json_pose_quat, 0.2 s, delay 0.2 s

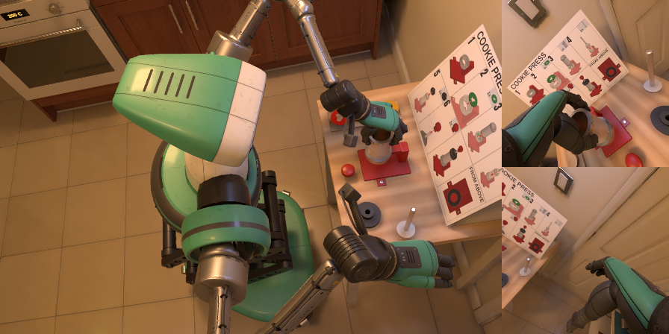R 410 -343 380, 0 0 -100, 100 0 0, 96, tips 15 -12 123, 21 106 124, 4 106 125, -13 107 122, -28 104 102. L 463 31 159, 0 1 -100, -99 11 0, 45, tips 17 -16 124, 24 -73 125, 6 -79 125, -10 -42 56, -22 -41 51. Base. Camera 265 -529 1224, -12 45 -88, 98 -9 -18
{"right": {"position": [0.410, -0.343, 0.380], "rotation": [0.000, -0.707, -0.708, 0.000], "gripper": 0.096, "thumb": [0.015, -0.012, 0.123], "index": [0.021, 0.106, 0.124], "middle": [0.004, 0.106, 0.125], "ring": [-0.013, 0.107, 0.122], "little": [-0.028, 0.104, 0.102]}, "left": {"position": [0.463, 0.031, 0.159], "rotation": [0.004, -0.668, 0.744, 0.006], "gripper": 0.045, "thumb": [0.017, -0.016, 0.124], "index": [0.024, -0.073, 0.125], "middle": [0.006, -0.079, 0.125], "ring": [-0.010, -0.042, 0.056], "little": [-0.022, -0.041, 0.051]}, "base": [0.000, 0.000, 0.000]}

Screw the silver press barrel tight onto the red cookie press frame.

{"right": {"position": [0.410, -0.342, 0.380], "rotation": [0.000, -0.707, -0.707, 0.000]}, "left": {"position": [0.457, 0.036, 0.157], "rotation": [-0.002, -0.330, 0.944, 0.005], "gripper": 0.031, "thumb": [0.013, -0.026, 0.123], "index": [0.024, -0.072, 0.125], "middle": [0.006, -0.071, 0.124], "ring": [-0.011, -0.042, 0.056], "little": [-0.021, -0.041, 0.051]}}
